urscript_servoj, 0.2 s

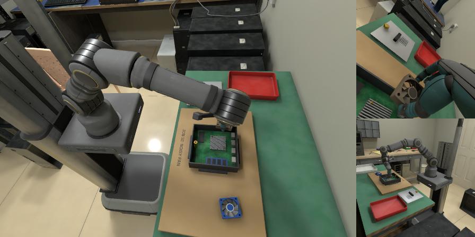R joints 27 39 15 70 29 75 -100, 541 -43 102, -1 0 -100, 23 97 0, 30, tips 13 10 104, 13 66 105, 5 38 53. Torso joints 511. Base. Camera 474 -395 574, -15 60 -79, 99 10 -11
servoj([0.4712, 0.6791, 0.2581, 1.2277, 0.4989, 1.3146, -1.7476])
rq_move(161)
set_thumb([0.013, 0.010, 0.104])
set_index([0.013, 0.066, 0.105])
set_middle([0.005, 0.038, 0.053])
set_torso([0.511])
set_base([0.000, 0.000, 0.0000])

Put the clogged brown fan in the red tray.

servoj([0.2946, 0.5976, 0.2394, 1.3426, 0.5380, 0.9950, -1.3898])
rq_move(210)
set_thumb([0.014, 0.030, 0.101])
set_index([0.015, 0.045, 0.100])
set_base([0.000, 0.000, -0.0001])
